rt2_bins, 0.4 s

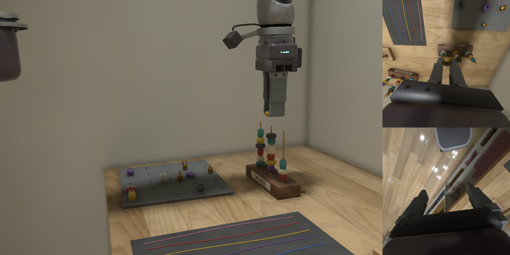R 326 -126 221, 0 0 -100, 0 100 0, 94. L 397 538 174, -1 -1 -100, -58 81 0, 20. Base. Camera 590 -124 291, -49 85 -21, 87 49 -4

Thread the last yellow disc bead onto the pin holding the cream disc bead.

0 128 128 128 128 128 128 0 142 134 124 128 128 154 255 128 128 128
